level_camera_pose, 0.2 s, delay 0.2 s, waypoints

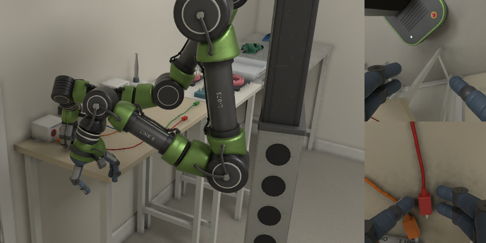R -364 748 1547, -7 100 1, -16 0 -99, 27, tips 0 -22 145, 12 22 147, -12 21 146. L -184 643 1095, 21 94 26, -82 32 -49, 59, tips 0 39 145, 12 -37 147, -12 -37 147. Base. Camera 769, 2 39 92, 100 -5 0
R409687637493600501484500401027t500500500i500500500m500500500 L454661524521594526418532451059t500500500i500500500m500500500 B500500500

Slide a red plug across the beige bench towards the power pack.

R409688637493600501483500401024t500503500i500498500m500497500 Lt500501501
